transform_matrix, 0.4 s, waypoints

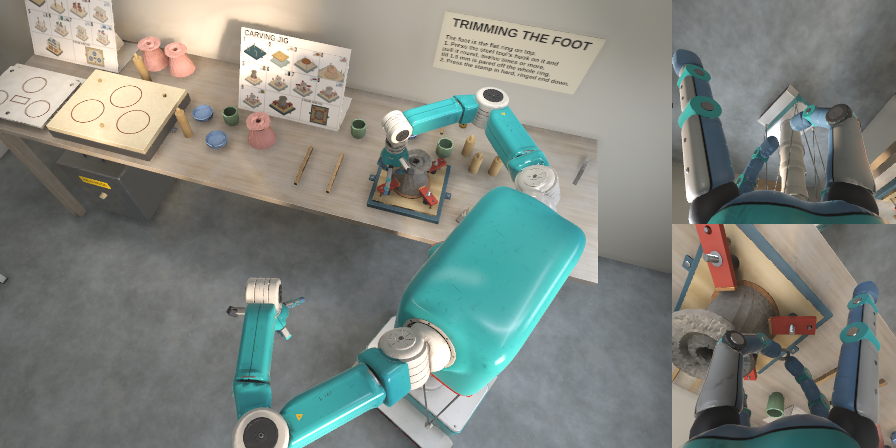R 441 -236 144, -3 -7 -100, 93 37 -5, 10, tips 0 -13 111, 87 0 116, 0 11 111, -85 0 117. L 352 377 173, 0 1 -100, 100 -5 0, 22, tips 0 18 111, 94 0 110, 0 -17 111, -94 0 110. Base. Camera 3 536 1256, 34 -39 -86, -75 -66 0
right matrix: -0.378 0.926 -0.025 0.441 0.924 0.375 -0.075 -0.236 -0.060 -0.052 -0.997 0.144; gripper: 0.010; thumb: 0.000 -0.013 0.111; index: 0.087 0.000 0.116; middle: 0.000 0.011 0.111; ring: -0.085 0.000 0.117
left matrix: 0.054 0.999 0.001 0.352 0.998 -0.054 0.012 0.377 0.012 0.000 -1.000 0.173; gripper: 0.022; thumb: 0.000 0.018 0.111; index: 0.094 0.000 0.110; middle: 0.000 -0.017 0.111; ring: -0.094 0.000 0.110
base: 0.000 0.000 0.000

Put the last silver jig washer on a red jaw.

right matrix: -0.450 0.893 -0.023 0.444 0.891 0.448 -0.077 -0.230 -0.058 -0.055 -0.997 0.109; gripper: 0.000; thumb: 0.000 -0.010 0.109; middle: 0.000 0.005 0.108; ring: -0.088 0.000 0.115
left index: 0.097 0.000 0.108; ring: -0.097 0.000 0.108
